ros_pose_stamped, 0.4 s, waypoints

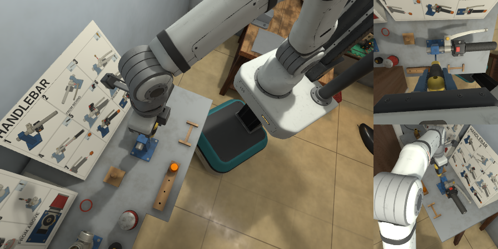R 608 -10 245, 1 0 -100, -77 -63 -1, 31. Camera 685 174 745, -30 -26 -92, -85 52 13
pose: {position: {x: 0.6081, y: -0.0099, z: 0.2454}, orientation: {x: -0.904, y: 0.428, z: -0.002, w: 0.002}}
gripper: {position: 0.0312}

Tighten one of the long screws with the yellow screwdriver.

pose: {position: {x: 0.5515, y: -0.0297, z: 0.2746}, orientation: {x: -0.969, y: 0.248, z: 0.005, w: 0.001}}
gripper: {position: 0.0000}
